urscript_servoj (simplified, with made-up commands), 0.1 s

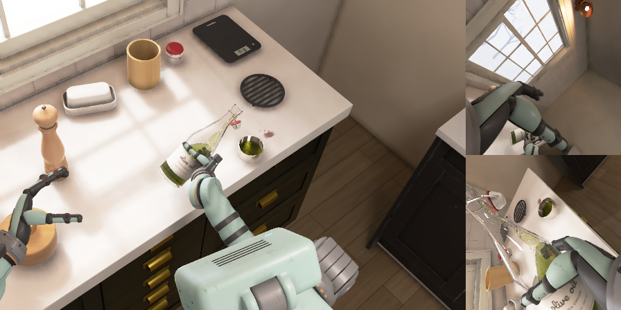R joints 13 8 4 96 130 67 -23, 551 -386 136, 98 -18 1, -11 -64 -76, 78, tips 10 -9 103, 18 82 105, 4 81 106. L joints 40 34 0 125 -109 65 -115, 383 71 527, -30 -95 7, -95 30 -3, 81, tips 13 10 103, 18 -89 104, 3 -89 105. Torso joints 402. Camera -145 293 1376, 39 -48 -79, -66 -74 12
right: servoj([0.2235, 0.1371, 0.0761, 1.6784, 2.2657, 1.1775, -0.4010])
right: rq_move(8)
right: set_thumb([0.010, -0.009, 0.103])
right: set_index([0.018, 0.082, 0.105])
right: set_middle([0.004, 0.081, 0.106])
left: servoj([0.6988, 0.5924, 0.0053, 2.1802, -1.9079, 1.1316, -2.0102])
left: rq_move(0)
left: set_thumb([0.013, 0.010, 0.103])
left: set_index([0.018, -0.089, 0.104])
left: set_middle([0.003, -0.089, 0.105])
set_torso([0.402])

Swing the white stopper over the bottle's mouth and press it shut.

right: servoj([0.2284, 0.1777, -0.1063, 1.6683, 2.0794, 1.2641, -0.3338])
right: rq_move(57)
right: set_thumb([0.014, 0.027, 0.106])
right: set_index([0.017, 0.059, 0.106])
right: set_middle([0.004, 0.060, 0.103])
left: servoj([0.6847, 0.5822, -0.0641, 2.1630, -1.9943, 1.1056, -1.9906])
